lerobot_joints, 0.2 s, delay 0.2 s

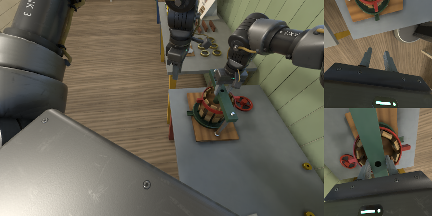R joints 103 -10 -123 57 -66 29 -52, 616 -10 206, 1 0 -100, -51 86 0, 40. L joints 120 23 -115 104 -70 23 85, 520 182 312, 0 -1 -100, -99 -10 0, 34. Torso joints 739. Base. Camera 114 34 683, 50 27 -82, 47 -88 0
{"right_j1.pos": 102.8, "right_j2.pos": -10.0, "right_j3.pos": -123.5, "right_j4.pos": 56.5, "right_j5.pos": -65.5, "right_j6.pos": 29.4, "right_j7.pos": -51.5, "right_grip.pos": 36, "left_j1.pos": 119.6, "left_j2.pos": 23.2, "left_j3.pos": -115.4, "left_j4.pos": 103.9, "left_j5.pos": -70.1, "left_j6.pos": 23.3, "left_j7.pos": 84.7, "left_grip.pos": 31, "t1.pos": 738.7, "forward.pos": 0.0, "left.pos": 0.0, "turn_left.pos": 0.0}

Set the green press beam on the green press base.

{"right_j1.pos": 102.7, "right_j2.pos": -9.5, "right_j3.pos": -123.1, "right_j4.pos": 57.3, "right_j5.pos": -65.2, "right_j6.pos": 28.5, "right_j7.pos": -51.1, "right_grip.pos": 52, "left_j1.pos": 119.5, "left_j2.pos": 23.1, "left_j3.pos": -115.4, "left_j4.pos": 103.8, "left_j5.pos": -70.1, "left_j6.pos": 23.4, "left_j7.pos": 84.7, "left_grip.pos": 31, "t1.pos": 738.7, "forward.pos": 0.0, "left.pos": 0.0, "turn_left.pos": 0.0}
